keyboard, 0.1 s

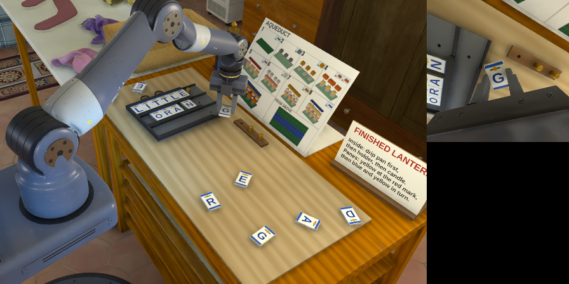R 92 804 1146, 0 100 -1, 97 0 -23, 34. Base. Camera 878, 4 64 77, 100 -6 0

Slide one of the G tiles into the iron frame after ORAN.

> a14 w20 q7 x34
